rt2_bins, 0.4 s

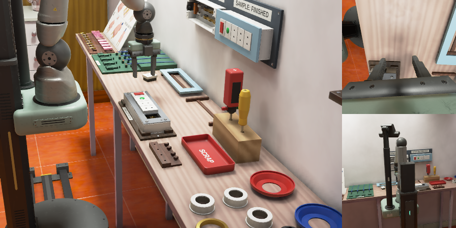R 360 -8 91, 0 -1 -100, 99 13 0, 61. Base. Camera -59 -1523 619, 30 86 -40, 95 -32 3

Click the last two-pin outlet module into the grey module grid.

0 160 204 121 129 127 150 114 128 128 128
